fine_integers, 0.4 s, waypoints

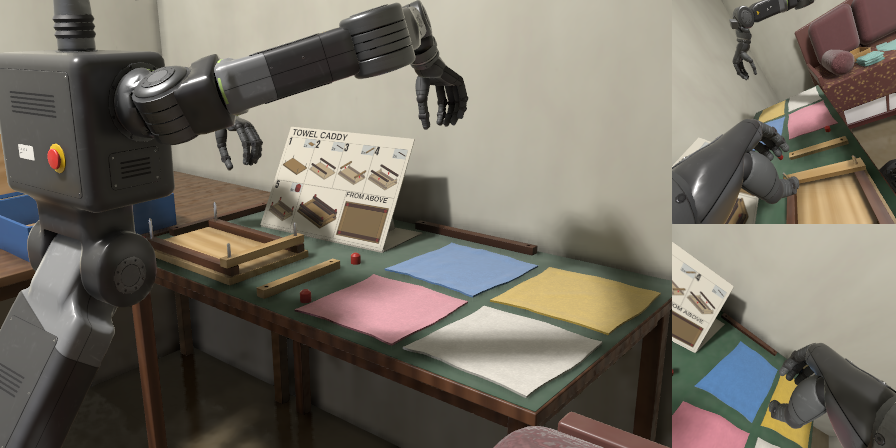R 580 -342 1123, 0 0 -100, 100 -5 0, 39, tips 15 20 124, 21 74 125, 4 74 125, -13 74 122, -28 76 109. L 451 121 1008, -15 -32 -94, -18 94 -29, 39, tips 15 -20 125, 21 -74 125, 4 -74 125, -13 -75 122, -27 -76 110. Base. Camera -675 -1132 1349, 73 62 -29, 64 -77 -3
57990,-34165,112277,22801,21584,-64,3892,1507,2012,12408,2059,7400,12522,420,7407,12503,-1271,7441,12176,-2780,7644,10927,45126,12072,100831,2264,-29236,4602,3921,1467,-1977,12453,2063,-7373,12522,395,-7424,12546,-1272,-7451,12169,-2707,-7604,10957,0,0,0

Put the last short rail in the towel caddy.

57981,-34218,112311,22794,21584,-58,3924,1515,1992,12409,2055,7420,12525,422,7413,12499,-1269,7450,12174,-2775,7662,10926,43530,2767,106328,-782,-31412,15,3925,1457,-1988,12453,2066,-7452,12519,398,-7430,12543,-1267,-7414,12165,-2699,-7615,10957,-1,0,0
